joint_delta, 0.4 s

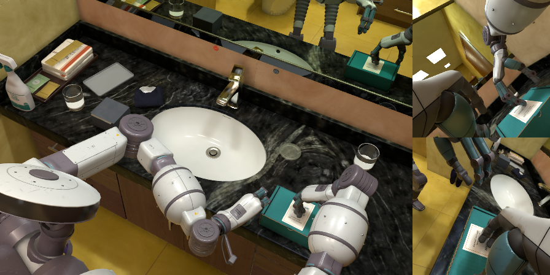R joints 101 35 -59 62 95 -97 -73, 841 -262 926, -4 -18 -98, -18 97 -16, 68, tips 21 14 154, 30 102 155, 6 103 155. L joints 103 14 -93 116 -9 -107 82, 705 -137 984, 69 16 -71, -72 8 -69, 22, tips 21 -37 153, 30 -79 154, 5 -80 154. Torso joints 409. Base. Camera 50 -611 2242, 43 49 -76, 76 -65 2

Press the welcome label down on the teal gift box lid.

R488503501505500506498499t500500500i500500500m500500500 L502513499519501499499501t500500500i500501500m500500500 B500500500
